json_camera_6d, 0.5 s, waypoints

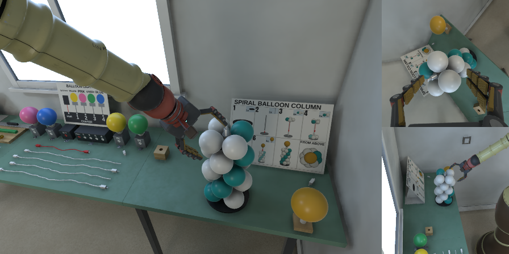R 58 35 697, 57 40 72, -65 76 9, 113. Camera 822, -10 -79 -60
{"arm": {"position": [0.058, 0.035, 0.697], "rotation": [0.505, 0.515, -0.693, -0.646, 0.758, 0.093], "gripper": 0.113}}

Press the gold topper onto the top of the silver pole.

{"arm": {"position": [0.162, 0.148, 0.646], "rotation": [0.154, 0.883, -0.443, -0.813, 0.369, 0.451], "gripper": 0.132}}
